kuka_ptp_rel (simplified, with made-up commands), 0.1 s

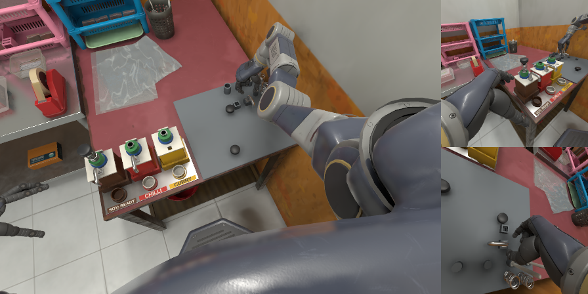R joints 16 56 29 24 1 -81 -98, 586 -339 87, -10 -17 -98, 40 89 -20, 19, tips 14 23 124, 15 71 125, 7 43 74, -10 40 66, -21 39 60. L joints 97 23 -45 80 79 -102 -50, 350 373 192, 4 -61 -79, -92 28 -26, 96, tips 15 12 123, 21 -106 124, 4 -106 125, -13 -107 122, -28 -104 102. Torso joints 698. Base. Head -22 64. Camera 91 -23 763, 40 -16 -90, -37 -93 0

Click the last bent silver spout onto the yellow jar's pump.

R: PTP_REL {A1 0.27, A2 0.24, A3 -0.04, A4 -0.51, A5 -0.04, A6 0.18, A7 -0.12}
R: GRIP(19.3)
